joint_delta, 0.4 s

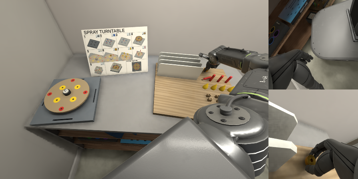R joints 55 90 -85 58 69 -43 66, 333 -790 867, 0 0 -100, 20 -98 0, 22, tips 13 21 104, 20 56 105, 5 55 106, -8 34 51, -17 33 46. L joints 13 35 -106 61 -12 -19 64, 110 257 432, -30 35 -88, -57 68 47, 81, tips 13 10 103, 18 -89 104, 3 -90 105, -11 -90 102, -24 -88 86. Torso joints 713. Base. Head -32 52. Camera 115 -42 1376, 52 -33 -79, -53 -85 0

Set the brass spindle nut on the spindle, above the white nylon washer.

R559586596642468371439485t501513497i499493498m500493498r500500498l500500498 B500500500
